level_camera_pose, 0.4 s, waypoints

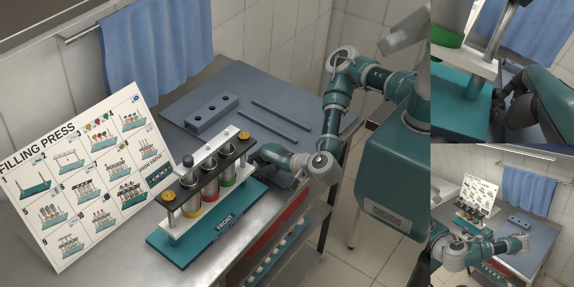R 94 1011 968, -52 83 20, -57 -51 64, 5, tips 15 34 124, 15 63 125, 6 44 70, -10 40 62, -21 39 56. Base. Camera 1036, -1 68 73, 100 1 0
R524753492448583520443449564005t500500500i500500500m500500500r500500500l500500500 B500500500

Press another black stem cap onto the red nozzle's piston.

R524753492448583520443449564000t501512496i502488496m500500495r500501495l500501497
